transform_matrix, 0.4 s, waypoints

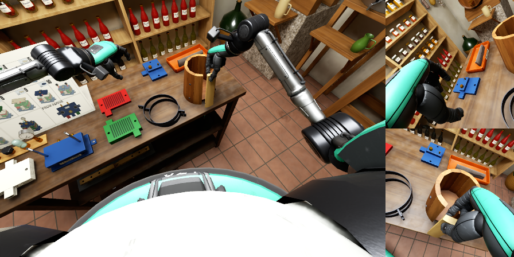R 502 -139 1031, -23 20 -95, 95 25 -17, 1, tips 16 35 125, 17 57 126, 6 45 63, -10 43 56, -22 42 51. L 553 174 1070, 33 -18 -93, -80 46 -38, 40, tips 15 -9 125, 15 -84 126, 6 -44 74, -10 -40 66, -21 -39 59. Base. Head -8 62. Camera 66 -9 1459, 46 -7 -89, -14 -99 0
right matrix: -0.202 0.953 -0.227 0.502 0.947 0.250 0.204 -0.139 0.251 -0.174 -0.952 1.031; gripper: 0.001; thumb: 0.016 0.035 0.125; index: 0.017 0.057 0.126; middle: 0.006 0.045 0.063; ring: -0.010 0.043 0.056; little: -0.022 0.042 0.051
left matrix: -0.496 -0.801 0.334 0.553 -0.868 0.464 -0.178 0.174 -0.012 -0.378 -0.926 1.070; gripper: 0.040; thumb: 0.015 -0.009 0.125; index: 0.015 -0.084 0.126; middle: 0.006 -0.044 0.074; ring: -0.010 -0.040 0.066; little: -0.021 -0.039 0.059
base: 0.000 0.000 0.000
head: -0.141 1.081

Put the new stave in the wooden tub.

right matrix: -0.176 0.953 -0.248 0.522 0.959 0.223 0.177 -0.134 0.224 -0.207 -0.952 1.022; gripper: 0.000; thumb: 0.018 0.050 0.119; index: 0.018 0.043 0.121
left matrix: -0.496 -0.801 0.334 0.553 -0.868 0.464 -0.178 0.173 -0.012 -0.378 -0.926 1.070
